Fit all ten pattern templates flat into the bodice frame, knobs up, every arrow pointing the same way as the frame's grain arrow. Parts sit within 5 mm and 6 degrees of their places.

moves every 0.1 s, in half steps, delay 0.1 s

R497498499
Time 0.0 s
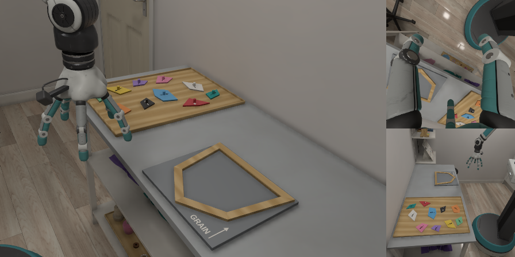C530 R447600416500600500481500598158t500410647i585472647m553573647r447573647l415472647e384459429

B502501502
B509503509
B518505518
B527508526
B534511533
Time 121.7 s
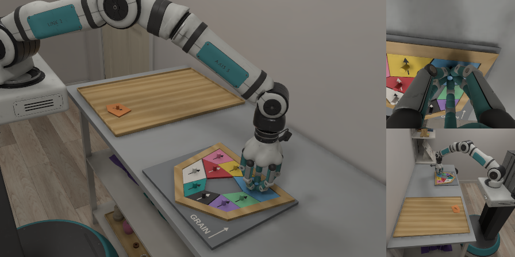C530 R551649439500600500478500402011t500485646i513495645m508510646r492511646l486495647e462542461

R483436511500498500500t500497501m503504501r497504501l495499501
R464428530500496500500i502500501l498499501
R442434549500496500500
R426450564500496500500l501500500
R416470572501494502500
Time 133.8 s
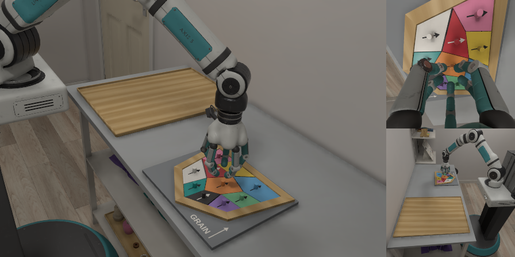C530 R526637441501600500587500451036t500473646i525492646m515521646r485521646l476492646e447517463

R435412514t500494500l493498500
R427422516
R423444516m501501500
R423468516
R424486515
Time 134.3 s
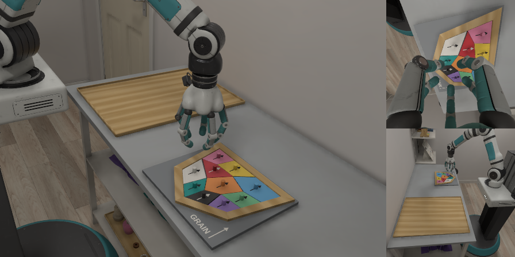C530 R506618445501600500587499451053t500466646i533489647m520528647r480528647l467489646e425498469

R424496515
R424500515
R423498516
R423498516
R424498515
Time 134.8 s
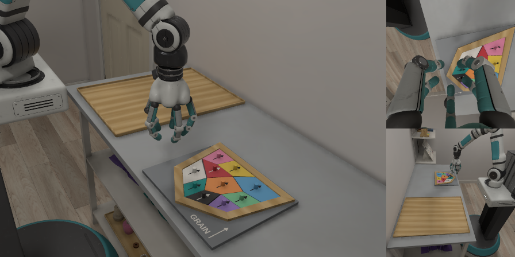C530 R486617449501600500587499451053t500466646i533489647m520528647r480528647l467489646e410491473

R434500512
R447500510
R465500507
R483498502
R496498500
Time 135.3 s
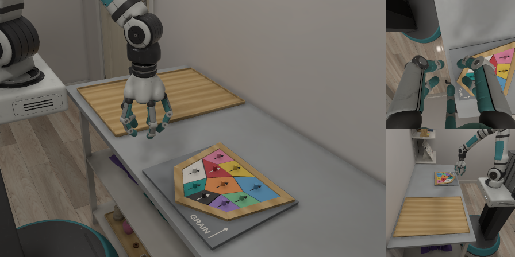C530 R474617452501600500587499451053t500466646i533489647m520528647r480528647l467489646e401488476

hold
hold
hold
hold
R500500500
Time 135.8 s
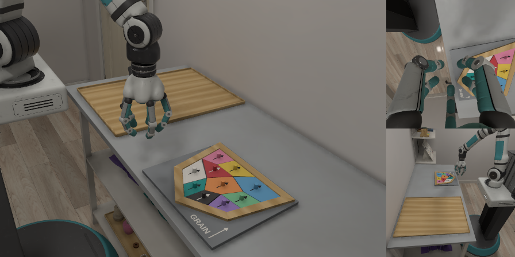C530 R474617452500600500587500451053t500466646i533489647m520528647r480528647l467489646e401488476

hold
hold
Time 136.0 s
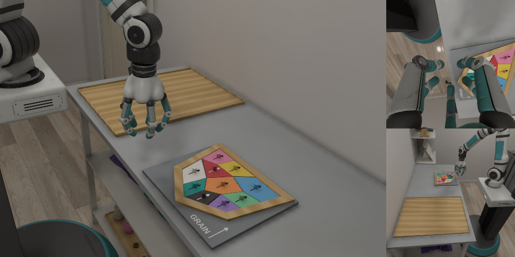C530 R474617452500600500587500451053t500466646i533489647m520528647r480528647l467489646e401488476

R499500498
hold
hold
hold
hold
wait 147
done
